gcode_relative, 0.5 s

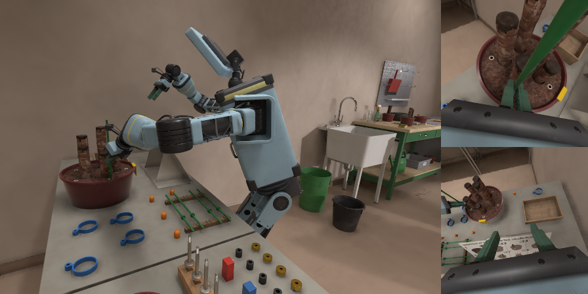R 563 -262 1205, 52 37 -77, 57 -82 0, 64. L 619 196 964, 63 -31 -71, -44 -90 0, 7. Base. Camera 156 1167 1301, 0 -97 -25, -100 -1 4

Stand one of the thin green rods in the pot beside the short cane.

T2 G91 G1 X0.0 Y0.4 Z-19.3 A0.0 B0.0 C0.0 S0.5
